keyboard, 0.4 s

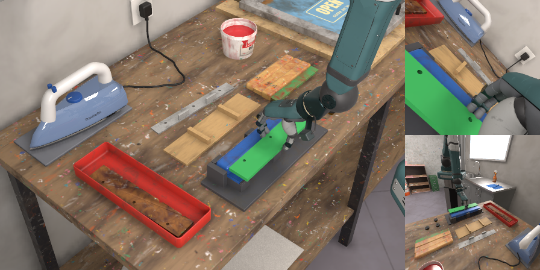R 162 879 948, -4 100 9, -76 -9 65, 47, tips 15 16 124, 21 77 126, 4 78 125. Base. Camera 955, -1 67 74, 100 1 0

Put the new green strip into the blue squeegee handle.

> d1 f4 i4 j4 x15 thumb -1 0 -1
